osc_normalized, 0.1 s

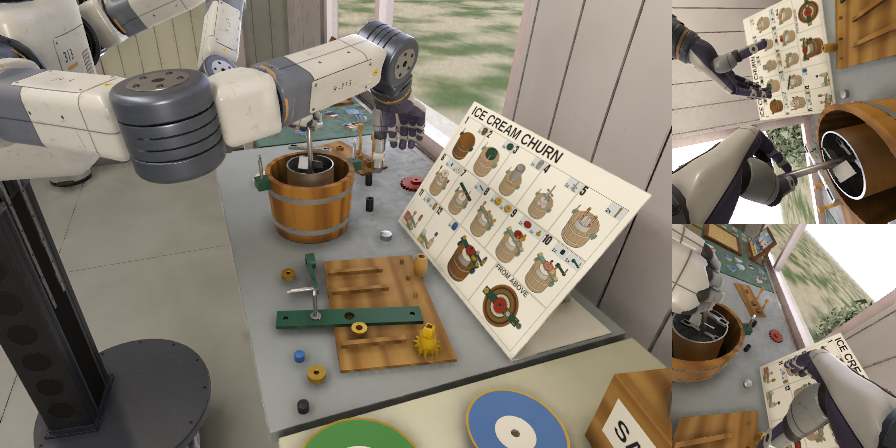R 660 -162 1012, 0 0 -100, 54 84 0, 96, tips 15 -12 123, 21 106 124, 4 106 125, -13 107 122, -28 104 102. L 536 3 1013, 42 71 -57, -88 47 -5, 0, tips 17 -35 124, 16 -53 125, 7 -44 68, -10 -41 60, -22 -40 55. Base. Camera 431 -895 1341, 15 83 -53, 98 -18 0

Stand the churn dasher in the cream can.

[0.000, 0.000, 0.000, 0.000, 0.000, 0.000, -1.00, 0.000, 0.000, 0.000, 0.000, 0.000, 0.000, 0.000, 0.000, 0.000, 0.000, 0.000, 0.000, 0.000, 0.000, 0.000, -0.001, -0.003, -0.061, 0.000, 0.000, 0.000, 0.99, 0.000, 0.000, 0.000, 0.000, 0.000, 0.000, 0.000, 0.000, 0.000, 0.000, 0.000, 0.000, 0.000, 0.000, 0.000, 0.000, 0.000, 0.000]
